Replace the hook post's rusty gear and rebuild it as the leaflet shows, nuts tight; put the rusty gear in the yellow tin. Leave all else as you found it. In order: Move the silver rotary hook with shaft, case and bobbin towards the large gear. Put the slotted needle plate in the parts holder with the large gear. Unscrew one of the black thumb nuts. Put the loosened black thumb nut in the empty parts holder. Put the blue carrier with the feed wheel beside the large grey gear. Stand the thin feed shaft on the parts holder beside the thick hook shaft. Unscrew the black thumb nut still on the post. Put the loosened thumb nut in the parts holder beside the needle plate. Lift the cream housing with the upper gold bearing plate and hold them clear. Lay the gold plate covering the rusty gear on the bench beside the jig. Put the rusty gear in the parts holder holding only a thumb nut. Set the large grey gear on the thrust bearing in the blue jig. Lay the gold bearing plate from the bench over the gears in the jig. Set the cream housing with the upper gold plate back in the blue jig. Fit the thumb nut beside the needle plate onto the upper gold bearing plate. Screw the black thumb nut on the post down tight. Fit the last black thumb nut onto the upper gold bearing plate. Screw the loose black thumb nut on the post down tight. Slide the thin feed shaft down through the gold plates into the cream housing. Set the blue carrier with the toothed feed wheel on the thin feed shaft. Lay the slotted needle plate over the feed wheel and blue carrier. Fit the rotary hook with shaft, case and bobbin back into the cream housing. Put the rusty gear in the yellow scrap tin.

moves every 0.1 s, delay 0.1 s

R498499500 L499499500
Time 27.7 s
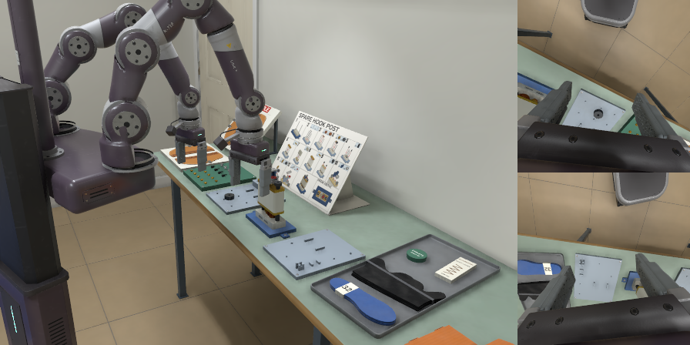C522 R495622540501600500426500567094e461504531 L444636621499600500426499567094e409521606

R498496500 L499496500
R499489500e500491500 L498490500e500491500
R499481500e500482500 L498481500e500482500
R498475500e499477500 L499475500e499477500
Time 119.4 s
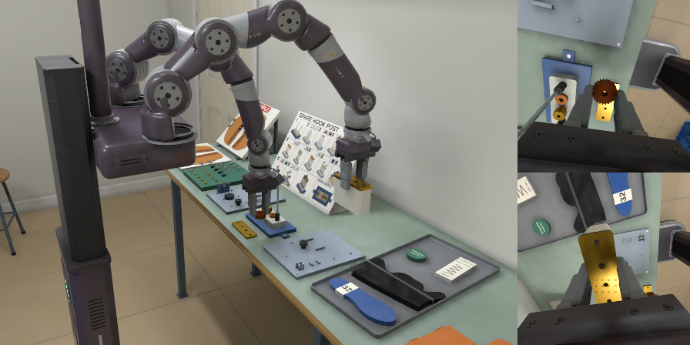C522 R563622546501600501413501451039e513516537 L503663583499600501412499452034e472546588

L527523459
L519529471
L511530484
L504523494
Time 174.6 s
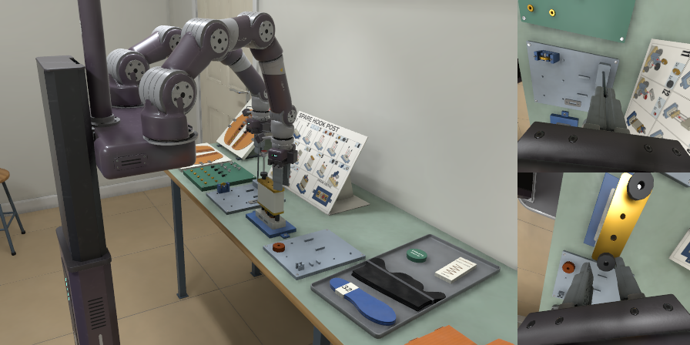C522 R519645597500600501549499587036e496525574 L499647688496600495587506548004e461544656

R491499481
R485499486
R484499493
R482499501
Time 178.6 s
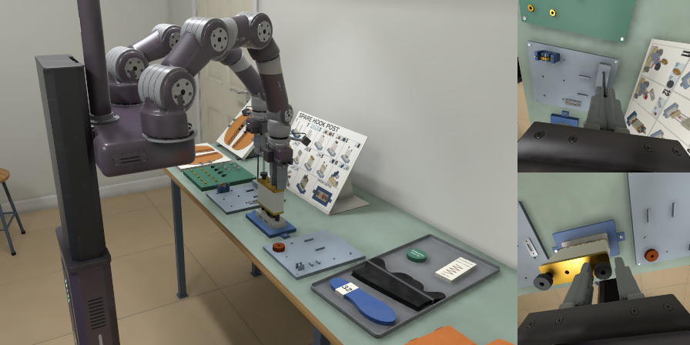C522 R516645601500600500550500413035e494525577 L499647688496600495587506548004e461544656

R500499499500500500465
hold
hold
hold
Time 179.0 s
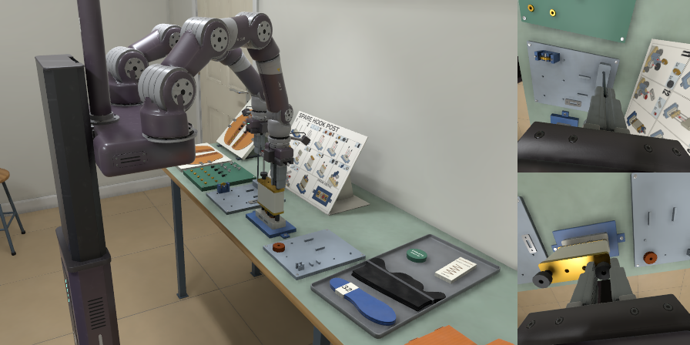C522 R516645601500600500550500413022e494525577 L499647688496600495587506548004e461544656

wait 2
R499500498500521500500
R499500498500543500500
R499500498500553500500
R499500498500553500500
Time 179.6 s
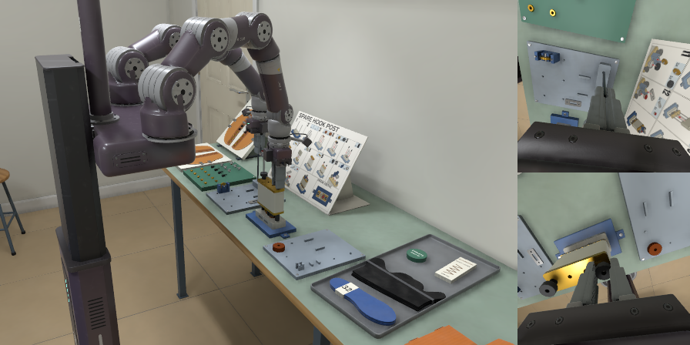C522 R516645601500600500513500401022e494525577 L499647688496600495587506548004e461544656

R499500498500552500500
R499500498500552500500
R499500498500553500500
R499500498500553500500
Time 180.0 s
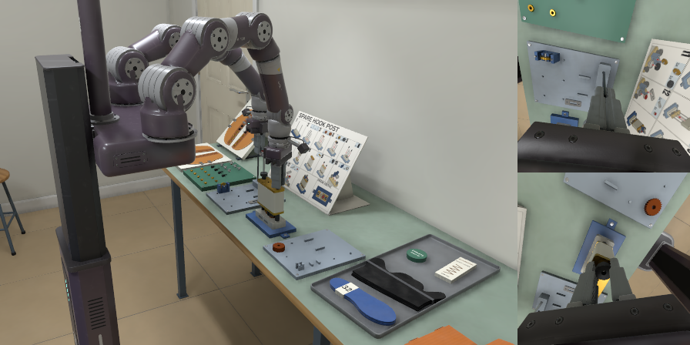C522 R516645601500600501441501419022e494525577 L499647688496600495587506548004e461544656

R499500498500552500500
R499499498500552500500
R499499498500553500500
R499499498499553500500
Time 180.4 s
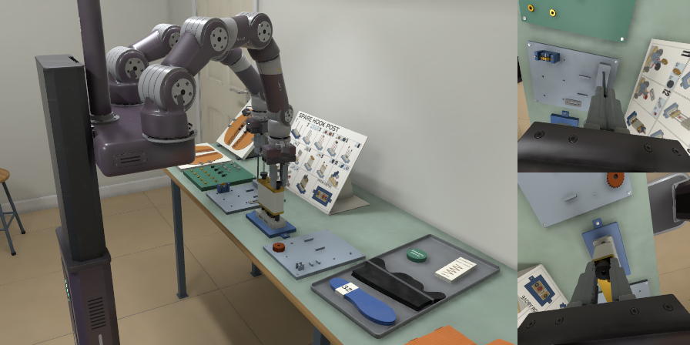C522 R516645601500600501401500483022e494525577 L499647688496600495587506548004e461544656

R499499498499552500500
R499499498500552500500
R500499498500553500500
R500499498500554500500
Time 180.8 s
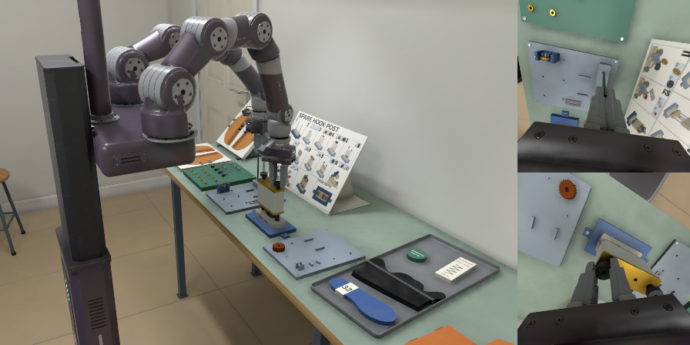C522 R516645601500600500417500555022e494525577 L499647688496600495587506548004e461544656

R500499498500554500500
R500500498500554500500
R500500498500555500500
R500500498500555500500
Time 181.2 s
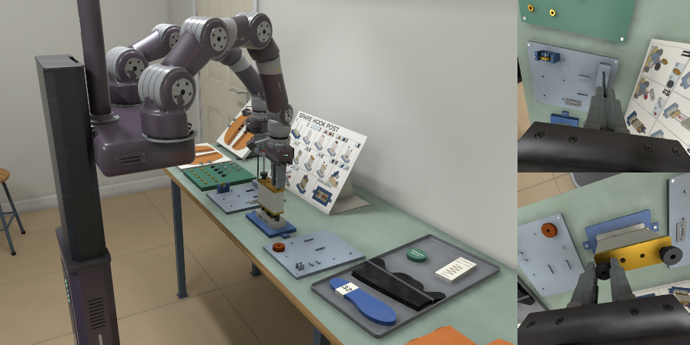C522 R516645601500600501477500597023e494526577 L499647688496600495587506548004e461544656

R500499498500555500500
R499499498500555500500
R499499498500553500500
R499499498500550500500
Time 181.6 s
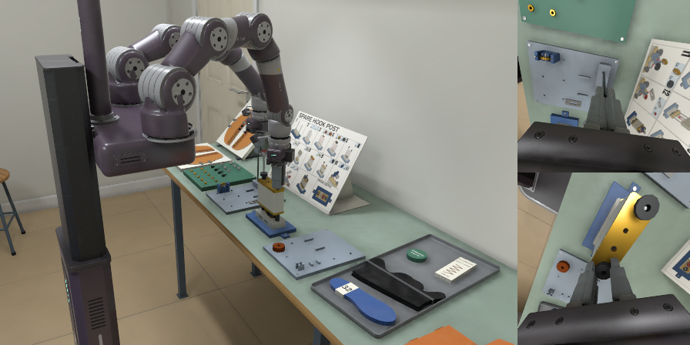C522 R516645601500600501551499586023e494525577 L499647688496600495587506548004e461544656

R499499498500534500500
R499499498500513500500
hold
hold
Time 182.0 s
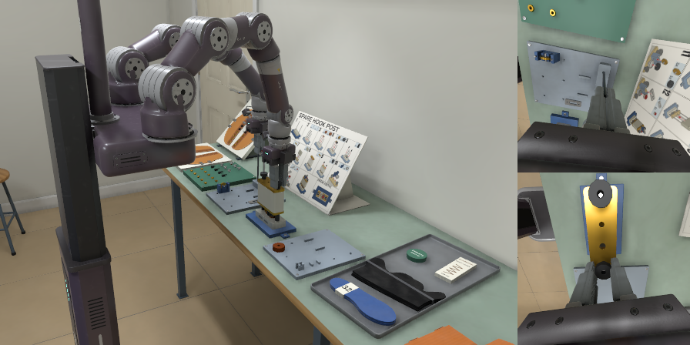C522 R516645601500600501580499560023e494525577 L499647688496600495587506548004e461544656

R499499499500522500500
R499499499500544500500
R499500499500553500500
R499500499500551500500
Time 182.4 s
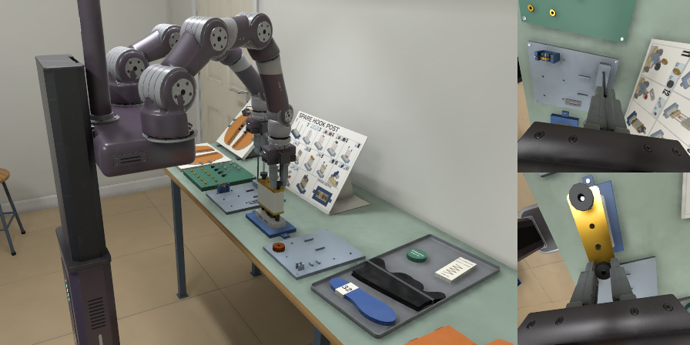C522 R516645601500600501597500525023e494525577 L499647688496600495587506548004e461544656

R499499498500534500500
R499499498500515500500
hold
hold
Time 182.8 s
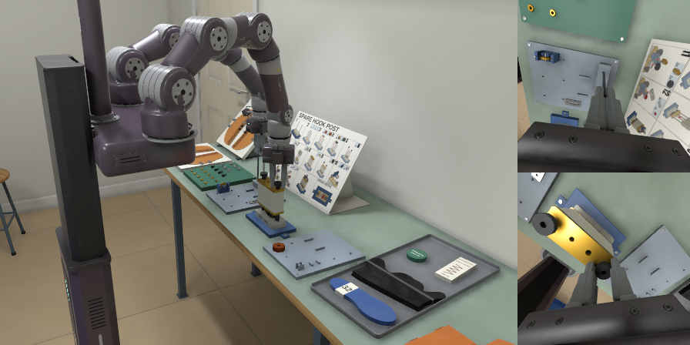C522 R516645601500600501599500486023e494525577 L499647688496600495587506548004e461544656

R500499499500500500518 L500490499
L500480499
L501472500
R499498499 L499471498
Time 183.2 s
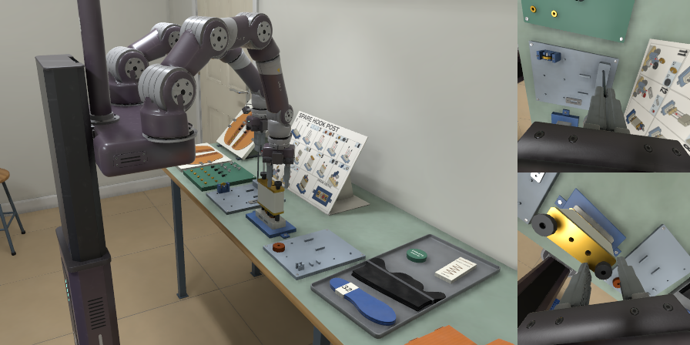C522 R516645601500600501599500486041e494526577 L499642688496600496587506548004e460539656

R499491499 L491474490501500499500
R499484498500498500500 L483480480502500498500
R499482492500489501500 L479482468503500498500
R499486486499479502500 L481481459503500499500
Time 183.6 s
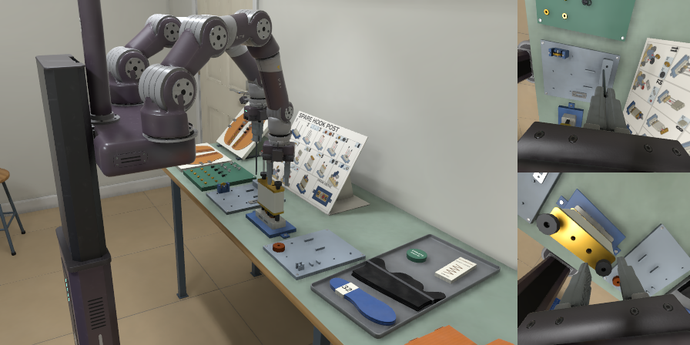C522 R516641601500600501599500488041e493521575 L495633683498600498587503549004e456525651

R500499481499470502500 L494478455
R501513479499464503503 L507474455500500500500
R501520477500461503500 L515472455
R500520478501461504500 L516472455
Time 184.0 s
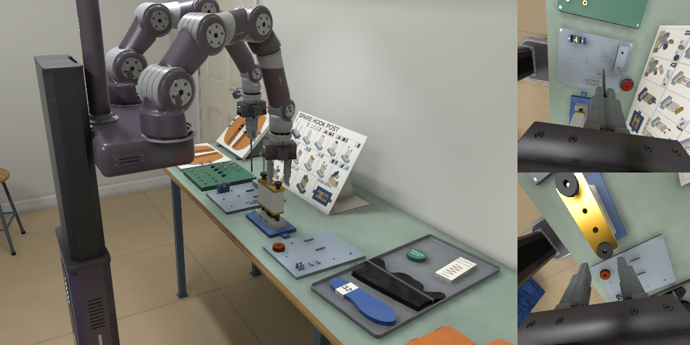C522 R516643593497600498594504533044e497523572 L494623665500600501587500549004e455513639

R499519477501461504500 L515472455
R499519477501461503500 L514471455
R499519477501461503500 L514471454
R499520477502461504500 L514473454
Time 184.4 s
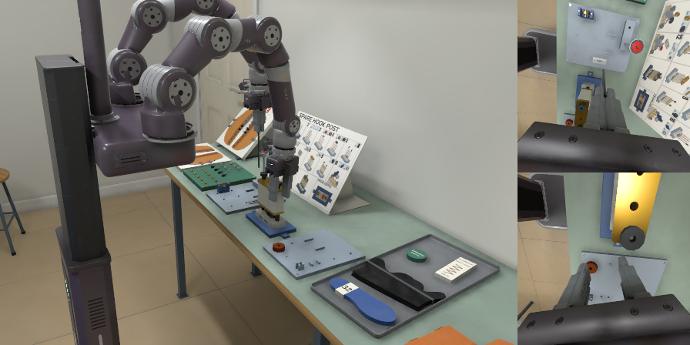C522 R516651584493600497562507578044e501530570 L500612647499600501587500549004e455505627

R499520478502461505500 L514478452
R500520478502461505500 L512483450
R499519478503461504500 L509491450
R499519478504461504500 L506496453
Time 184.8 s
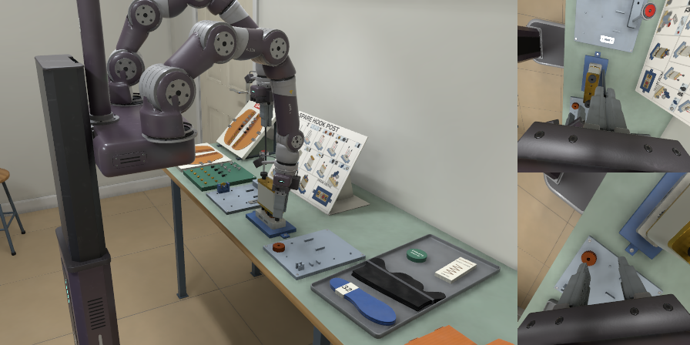C522 R516660575489599494510507599044e506537566 L506604628499600501587500549004e455501616

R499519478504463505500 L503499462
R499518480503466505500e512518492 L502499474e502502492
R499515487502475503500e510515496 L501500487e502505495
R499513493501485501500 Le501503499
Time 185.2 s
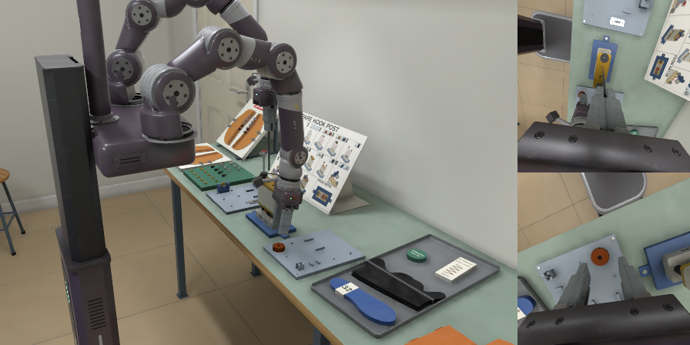C522 R516668566485599492460501592044e511544562 L508603614499600501587500549004e455502610

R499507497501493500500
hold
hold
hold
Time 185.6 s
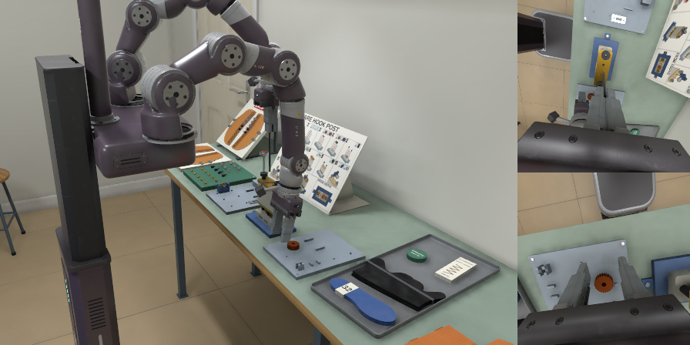C522 R516671565485599492451500587044e512546562 L508604614499600501587500549004e455502610

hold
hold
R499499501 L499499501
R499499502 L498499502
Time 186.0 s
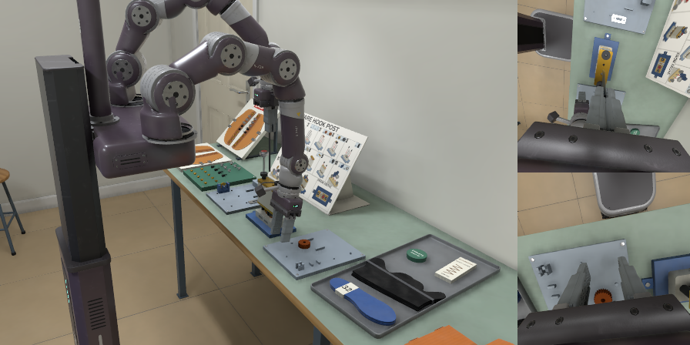C522 R517671565485599492451500587044e512546562 L508604614499600501587500549004e455502610

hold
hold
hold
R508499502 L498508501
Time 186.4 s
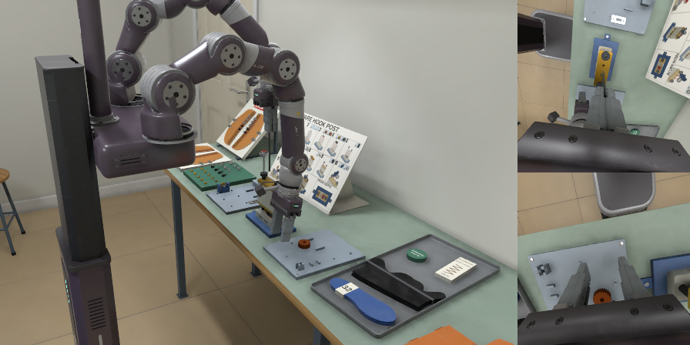C522 R516671565485599492452500587044e511546562 L508604614499600501587500549004e455502611

R518500505 L497516501
R531500509 L497520502
R539500511 L498519502
R535499510 L499514501
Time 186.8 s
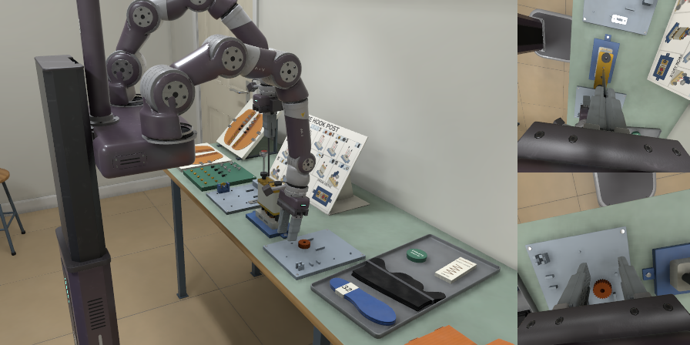C522 R526671568485599492451500587044e514550561 L507610615499600501587500549004e458506611

R524499507 L498510500
R511499503
hold
L497503500
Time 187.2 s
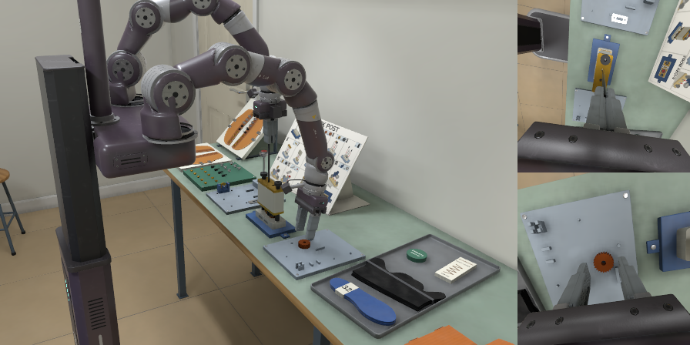C522 R535671570485599492452500587044e515553560 L507613615500600501587500549004e459507611

L498503500
R500501501 L498502500
R500508500 L498497500
R499515499 L498491499
